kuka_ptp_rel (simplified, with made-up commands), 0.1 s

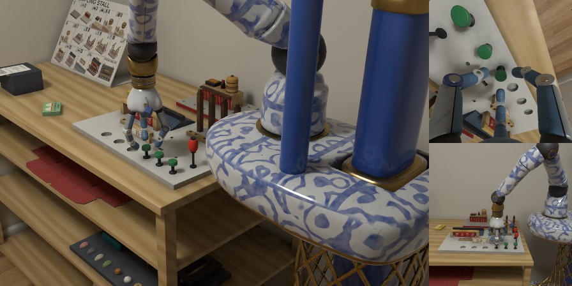R joints -58 48 -47 121 61 39 -60, 425 128 64, 0 0 -100, 88 47 0, 46, tips 0 -31 147, 27 16 147, -26 15 146. Torso joints 592. Base. Camera -579 870 647, 64 -63 -43, -70 -72 1

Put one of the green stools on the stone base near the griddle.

PTP_REL {A1 0.54, A2 0.34, A3 0.65, A4 -0.02, A5 0.56, A6 -0.49, A7 -0.55}
GRIP(45.8)
